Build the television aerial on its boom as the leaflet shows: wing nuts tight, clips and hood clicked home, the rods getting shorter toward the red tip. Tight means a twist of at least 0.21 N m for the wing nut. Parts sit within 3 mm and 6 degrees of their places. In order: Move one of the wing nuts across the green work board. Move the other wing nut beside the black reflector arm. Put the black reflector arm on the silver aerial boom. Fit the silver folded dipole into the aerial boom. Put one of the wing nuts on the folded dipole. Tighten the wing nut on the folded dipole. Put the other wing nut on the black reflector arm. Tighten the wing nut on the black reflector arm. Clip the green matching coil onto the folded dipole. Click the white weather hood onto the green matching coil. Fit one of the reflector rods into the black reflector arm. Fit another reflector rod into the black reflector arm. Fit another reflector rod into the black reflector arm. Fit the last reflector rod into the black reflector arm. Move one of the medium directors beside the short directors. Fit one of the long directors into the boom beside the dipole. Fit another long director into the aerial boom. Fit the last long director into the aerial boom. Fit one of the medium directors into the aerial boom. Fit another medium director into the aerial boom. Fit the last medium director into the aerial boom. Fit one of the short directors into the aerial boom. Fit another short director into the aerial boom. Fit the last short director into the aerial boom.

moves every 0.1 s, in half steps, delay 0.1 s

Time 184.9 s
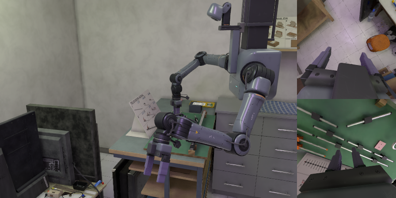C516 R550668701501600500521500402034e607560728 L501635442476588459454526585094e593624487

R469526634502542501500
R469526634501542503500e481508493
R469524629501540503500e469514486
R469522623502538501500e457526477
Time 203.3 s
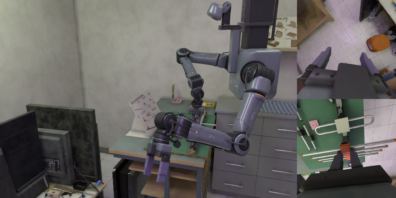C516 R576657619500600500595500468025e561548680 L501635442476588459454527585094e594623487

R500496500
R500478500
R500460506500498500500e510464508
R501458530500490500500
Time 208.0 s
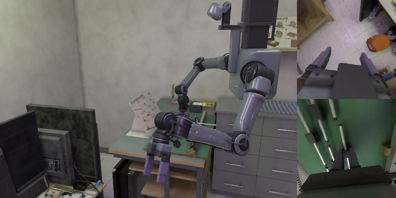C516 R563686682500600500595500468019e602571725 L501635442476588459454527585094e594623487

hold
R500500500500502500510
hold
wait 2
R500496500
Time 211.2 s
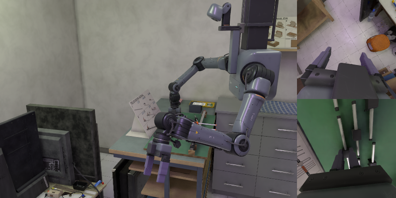C516 R549686703500600500595500468019e602569725 L501635442476588459454527585094e593624487

hold
R500480500
R503460497502496501500
R523450479504476500500
R548454454505452498500
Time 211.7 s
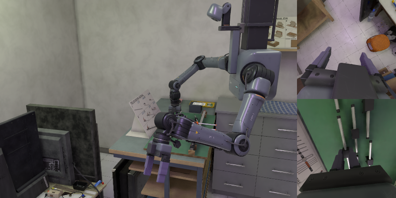C516 R550680702500600501596500472019e603567726 L501635442476588459454526585094e593624487

R567470434507432498500
R577488425511418500500e504492501
R580494422510414502500e498494499
R581494420509414504500e496504499
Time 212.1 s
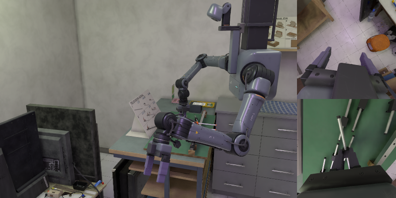C516 R567674685497600508594500535019e607564728 L501635442476588459454526585094e593624487

R581496420509414504500e494522498
R579496419509416506500
R572496425506422507500
R562496434504432506500e490536492
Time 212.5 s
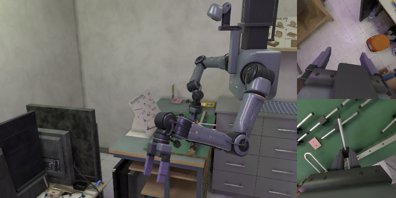C516 R585673667486599509554500584019e604569726 L501635442476588459454527585094e593624487

R544504453502454505500e495534496
R524512473501474503500
R508508490
R501504498498498499500
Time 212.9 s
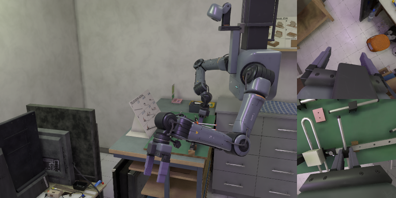C516 R591674660482598507532499595019e603574725 L501635442476588459454527585094e593624487

hold
hold
hold
hold
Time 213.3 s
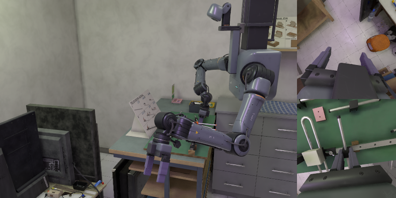C516 R591674660482598506532500595019e604574725 L501635442476588459454527585094e593624487

hold
R501508498
R501514498
R498510499
R493504502
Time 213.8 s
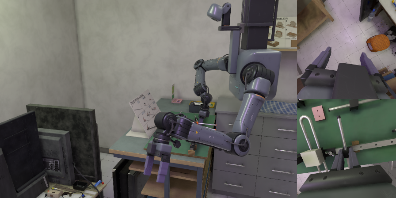C516 R591676660482598506533500595019e604575725 L501635442476588459454527585094e593624487

R492502503498500493500
R495502502495500485500
R496502500494500483500
R497504501495500485500
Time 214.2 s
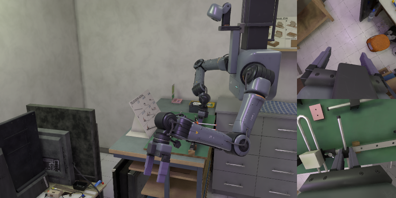C516 R590677660489599504532500595019e603574725 L501635442476588459454527585094e593624487

R500508500496500488500
R500512500495500490500
R500514500
R500516500
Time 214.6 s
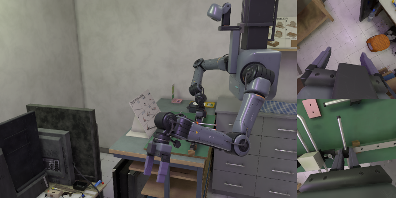C516 R590678660499600500532500595019e603573725 L501635442476588459454526585094e593624487

R501510498
R501504498
R501502498
R501502498500500500500
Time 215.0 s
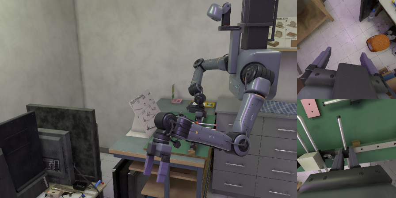C516 R590678661500600500532500595019e603573725 L501635442476588459454526585094e593624487

hold
hold
R500500500
hold
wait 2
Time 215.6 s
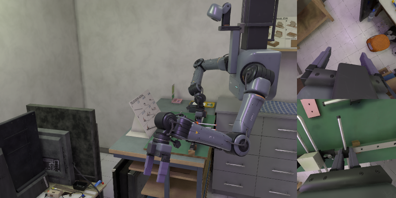C516 R590678661500600500532500595019e603573725 L501635442476588459454527585094e593624487

R501500498500500500510
hold
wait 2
R500494500
R499476502
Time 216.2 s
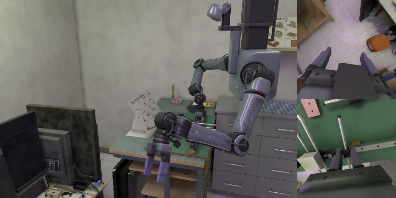C516 R590678660500600500532500595029e603573725 L501635442476588459454527585094e593624487

R486466499500488500500
R452472496500462500500
R421486493500440500500
R401500489500424500500
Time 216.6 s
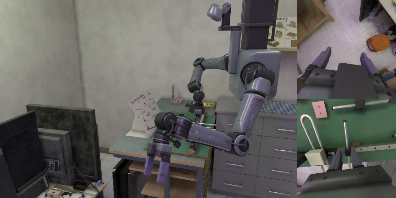C516 R583672660500600500513500599029e598570723 L501635442476588459454527585094e593624487

R395508489500416500500e439488463
R392512490500416500500e439488459
R390512491500416500500e440488455
R392512490500414500500
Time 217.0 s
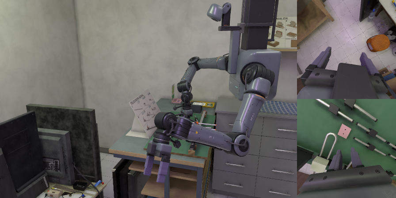C516 R563674658500600500459500591029e588568717 L501635442476588459454527585094e593624487

R397510490499416502500
R407510491499424502500
R423512494500440500500
R450514496502462501500
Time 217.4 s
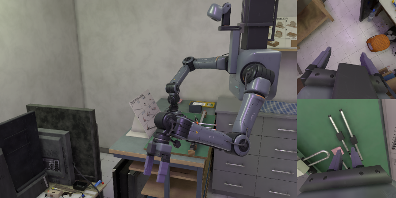C516 R538677656500600500411501545029e574567703 L501635442476588459454527585094e593624487

R475514497501480503500
R494510500499492502500
hold
R502500501500500500500
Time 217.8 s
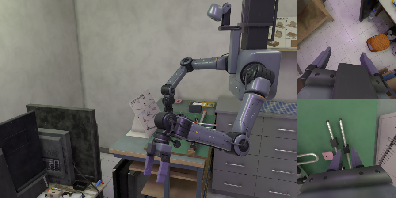C516 R533679655500600500405500533029e572567701 L501635442476588459454527585094e593624487

R500500500
hold
hold
R500518500
R502536501
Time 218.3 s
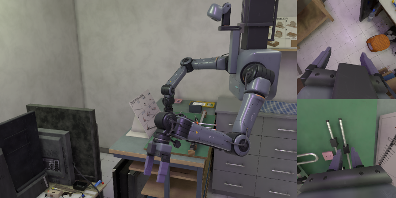C516 R533679655500600500405500533029e572568700 L501635442476588459454526585094e593624487

R503534499
R501520498500500500471
R498508499
R499504502
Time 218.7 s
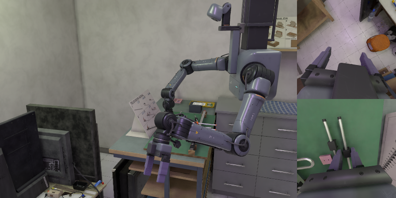C516 R533686655500600500405500532029e572571699 L501635442476588459454527585094e593624487

hold
hold
hold
hold
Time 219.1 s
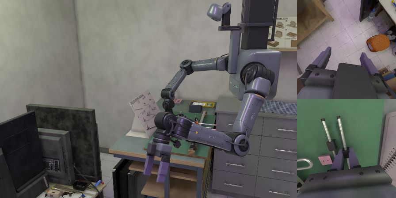C516 R533686655500600500405500532019e572572699 L501635442476588459454527585094e593624487

hold
R500476500
R504450500500504500500
R528434506497520501500
R560432517495542502500e549462562
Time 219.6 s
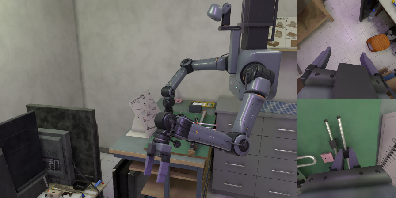C516 R534679655500600500407500536019e575567704 L501635442476588459454526585094e593624487

R593454526494566504500e574482579
R618482529491584505500e598506585
R628496531491592507500e609512579
R627496532494594509500e610510569
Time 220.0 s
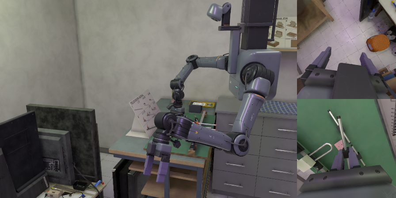C516 R552670660495600496432499573019e589565718 L501635442476588459454526585094e593624487

R626494534496594509500e612512555
R624496534497592512500e612506548
R618502533498584510500
R600506529502572507500
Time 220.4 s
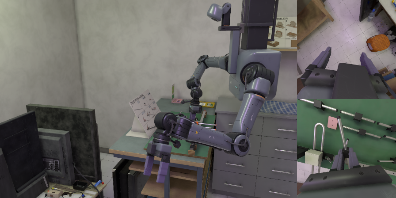C516 R580669667485599500497500600019e614567731 L501635442476588459454526585094e593624487

R560522517502544505500
R521532506501516503500
R503524503500504500500
hold
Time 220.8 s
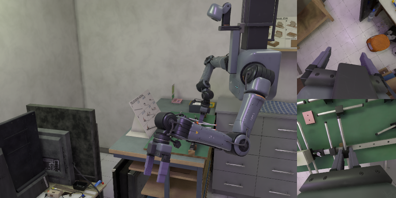C516 R595673671482598507532500595019e625569733 L501635442476588459454526585094e593624487

R500500500
hold
hold
hold
hold
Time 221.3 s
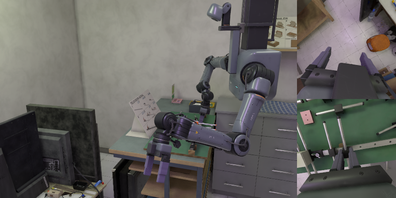C516 R595674672482598506532500595019e625569733 L501635442476588459454527585094e593624487

R500508500
R498516499
R496512500
R495504502498500499500
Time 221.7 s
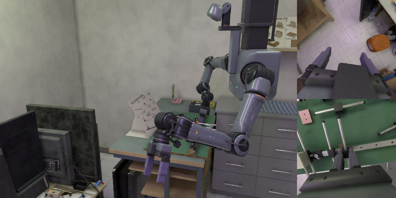C516 R594677672482598507532500595019e624570733 L501635442476588459454527585094e593624487

R495500502497500492500
R495502502495500485500
R496504500494500483500
R496504500496500483500
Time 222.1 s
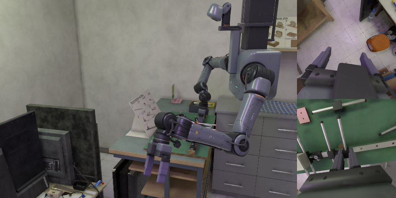C516 R594677672490599503532500595019e622570732 L501635442476588459454527585094e593624487

R499508502497500486500
R500512500495500490500
R502514501498500495500
R503514499
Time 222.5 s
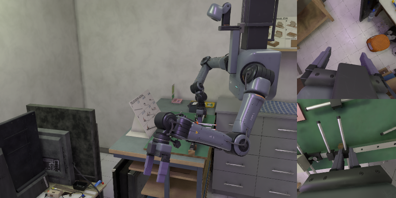C516 R594678672500600500532500595019e618570731 L501635442476588459454527585094e593624487

R501508498
R500502500
hold
hold
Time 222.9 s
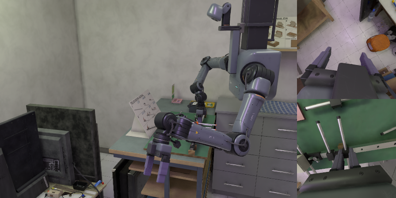C516 R594678672500600500532500595019e618570731 L501635442476588459454527585094e593624487

hold
R501502498500500500510
hold
hold
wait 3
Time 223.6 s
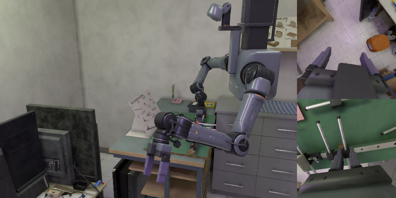C516 R594679672500600500533500595029e618570731 L501635442476588459454527585094e593624487

R501488503
R501468503
R491462524500514500500
R476474561500536500500
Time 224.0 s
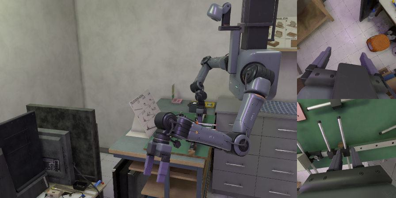C516 R594675672500600500532500595029e619569732 L501635442476588459454527585094e593624487

R465488594500554500500
R458500612500564500500
R454508617500568500500
R453510619500570500500
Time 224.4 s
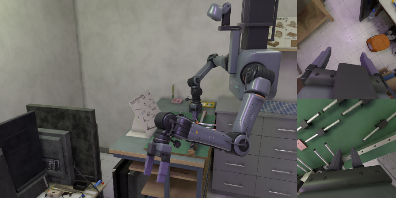C516 R587672691500600500565500576029e633565734 L501635442476588459454526585094e593624487

R453510619502568501500
R455510620502568501500
R455510620500570500500
R455510620500570500500
